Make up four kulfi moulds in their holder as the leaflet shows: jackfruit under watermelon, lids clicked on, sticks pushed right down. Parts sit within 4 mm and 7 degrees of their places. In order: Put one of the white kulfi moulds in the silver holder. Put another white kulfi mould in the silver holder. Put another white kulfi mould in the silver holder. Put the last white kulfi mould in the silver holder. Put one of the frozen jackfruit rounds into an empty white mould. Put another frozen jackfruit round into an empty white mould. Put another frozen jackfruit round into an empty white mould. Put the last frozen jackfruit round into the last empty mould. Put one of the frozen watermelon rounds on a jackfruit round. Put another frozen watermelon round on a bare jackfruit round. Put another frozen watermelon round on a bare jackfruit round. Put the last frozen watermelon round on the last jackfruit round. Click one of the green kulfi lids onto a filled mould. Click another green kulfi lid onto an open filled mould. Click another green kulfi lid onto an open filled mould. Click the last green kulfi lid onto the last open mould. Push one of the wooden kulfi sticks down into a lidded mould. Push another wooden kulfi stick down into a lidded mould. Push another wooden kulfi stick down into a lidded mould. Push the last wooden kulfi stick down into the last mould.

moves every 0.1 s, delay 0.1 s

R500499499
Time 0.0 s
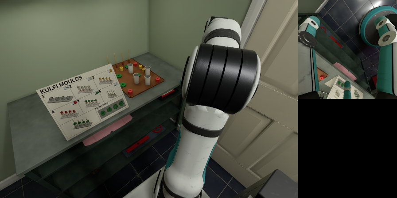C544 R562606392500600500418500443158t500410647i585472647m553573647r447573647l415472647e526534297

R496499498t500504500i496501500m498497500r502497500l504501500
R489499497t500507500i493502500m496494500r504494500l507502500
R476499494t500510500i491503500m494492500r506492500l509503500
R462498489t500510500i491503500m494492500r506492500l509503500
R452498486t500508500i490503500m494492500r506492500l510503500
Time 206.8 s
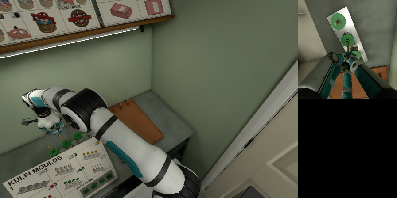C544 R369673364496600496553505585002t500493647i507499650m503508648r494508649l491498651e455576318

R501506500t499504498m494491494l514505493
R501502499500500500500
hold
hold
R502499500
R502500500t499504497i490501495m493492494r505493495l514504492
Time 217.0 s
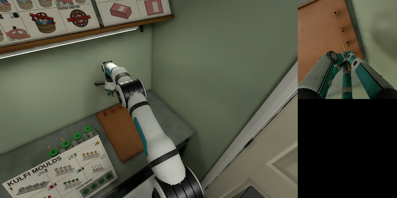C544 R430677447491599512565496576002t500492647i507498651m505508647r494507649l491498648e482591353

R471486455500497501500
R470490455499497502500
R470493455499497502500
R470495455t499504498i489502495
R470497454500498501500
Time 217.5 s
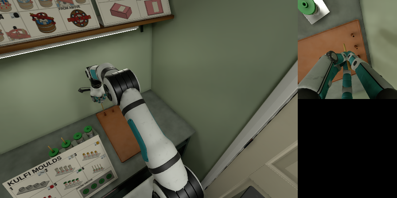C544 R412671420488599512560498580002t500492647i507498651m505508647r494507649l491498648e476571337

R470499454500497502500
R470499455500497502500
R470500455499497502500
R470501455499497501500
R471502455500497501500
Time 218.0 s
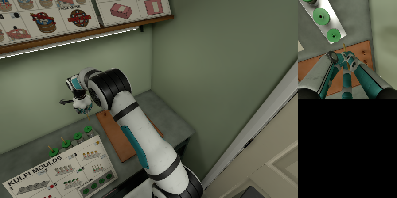C544 R394671396485598511556499583002t500492647i507498651m505508647r493507649l491498648e471564326

R472502457500497502500
R475502461
R482501472500499501500
R489500483500499501500
R496499492
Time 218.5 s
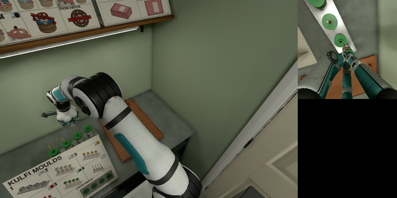C544 R382673378483598511553500585002t500492647i506498651m505508647r493507649l491498648e466563319

hold
hold
R501499500
hold
R502499500499499500500
R502500500499499499500t499504498i491503496m497495497l507502496
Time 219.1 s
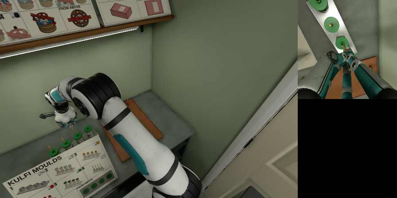C544 R382673377483598510553501585002t500492647i506498651m505508647r493507649l491498648e466563318

R502501500498500498500
R502502500498500497500
hold
hold
hold
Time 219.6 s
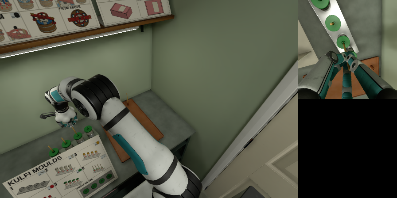C544 R382674377486599508553501585002t500492647i507498650m505508647r493507649l491498648e465565319

R502499500
hold
R502499501
R502499501
hold
R502499500
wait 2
R501500499500500499500
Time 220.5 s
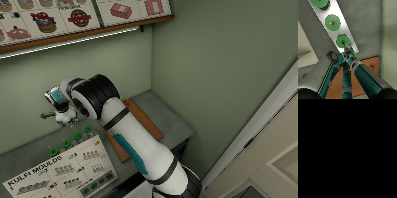C544 R382674378486599508552501585002t500492647i507498650m505508647r493507649l491498648e465565320

R501502499
R501504499
R502503499
R502501499
hold
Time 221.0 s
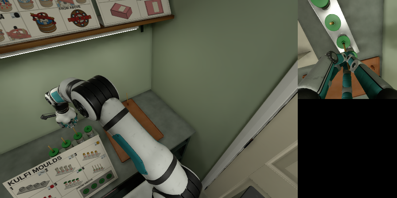C544 R382676378487599508553500585002t500492647i507498650m505508647r493507649l491498648e464566320

hold
hold
R502505500
R502512500
R501520500t499504498m497496498
R501526499
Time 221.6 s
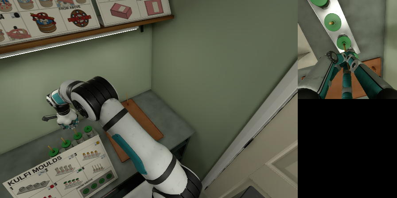C544 R382681378487599508553500585002t500492647i507498650m505508648r493508649l491498648e462568321

R502529499
R502527499
R502520500
R501513500
R501509500
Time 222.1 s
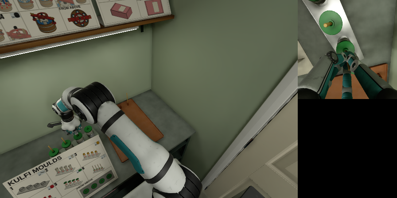C544 R382694378487599508553500585002t500492647i507498650m504509648r493508649l491498648e459574323

R502506499t500503498i493502497m498496497r504495497l505502497
R502503499t500501499i498500499m499499499r501498499l502501499
Rt500499500i501500500m500501500r500501500l499500500
Rm500501500
Rt500499500i503499499m501501500r499501500l499499500
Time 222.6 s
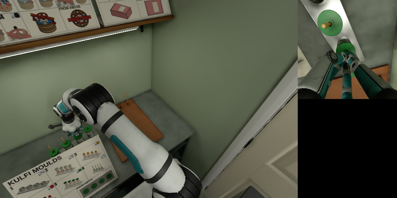C544 R382696377487599508553500585005t500491647i506498650m504510648r492509649l489498649e459575324

Rt500499500i506498500
Rt500497500i508498498m502502500r498502499l497499499
Rt500493499i509498497m504504499r497504498l494498498
Rt500492500i508498498m504504499r498505498l494497499
Ri505499499
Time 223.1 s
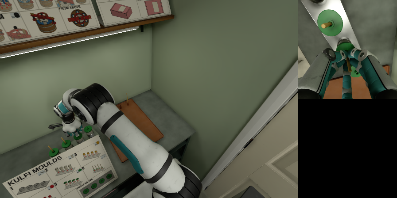C544 R382696377487599508553500585014t500485646i515496647m508513647r490512647l485496647e459575324

Rm502501500r500502500l498499500
Rt500500501i500500499l500499500
Rt500501500
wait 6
R501492499
R501483499
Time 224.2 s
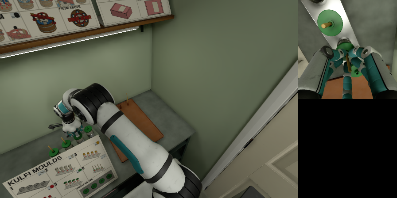C544 R382696377487599508553500585018t500483647i517495646m510514647r490514647l483494647e459575323

R501473500
R502468500
R503473501
R505483504500501500500
R511491513500502499500
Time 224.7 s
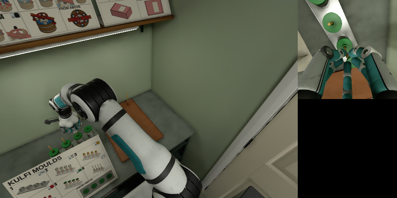C544 R383683378487599508553500585018t500483647i517495646m510514647r490514647l483494647e462568321

R519495523501502499500
R527497533501503500500
R532497538501504500500
R534498540501504499500
R534499541502503499500
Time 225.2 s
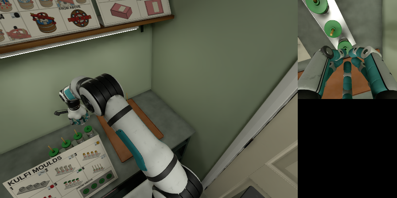C544 R393681391488599510557499582018t500483647i517495646m510514647r490514647l483494647e467568326

R534500541502504499500
R534499541502504499500
R535499541502504499500
R535499541501504500500
R534499541501504500500
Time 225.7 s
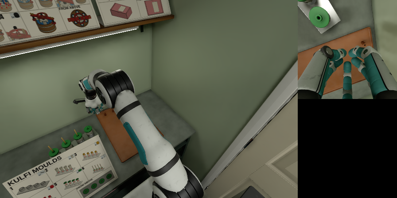C544 R413681416491599513563495577018t500483647i517495646m510514647r490514647l483494647e476572338

R534498541502504499500
R534499541502504499500
R534499541502504499500
R534501541502503499500
R534502541502503499500
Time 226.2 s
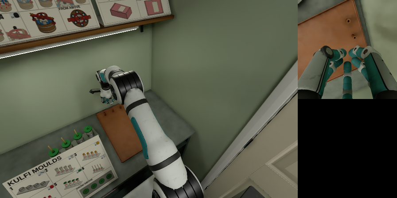C544 R431681439493598516568493573018t500483647i517495646m510514647r490514647l483494647e483581348

R534503540502504499500
R533503540502504500500
R532504538502504500500
R529504534502503499500
R521503524501502499500
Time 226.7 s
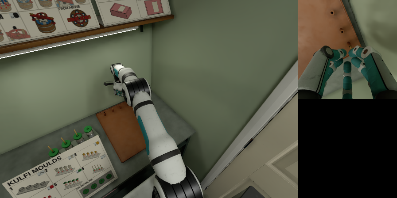C544 R449684461496598519573490567018t500483647i517495646m510514647r490514647l483494647e489598358

R513501514501502500500
R506500506
hold
hold
hold
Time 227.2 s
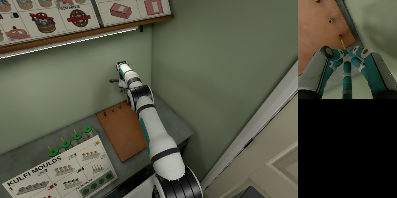C544 R454685467496598520575489566018t500483647i517495646m510514647r490514647l483494647e490604360

hold
hold
hold
R500499498
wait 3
R500506499
R500513500500499500500
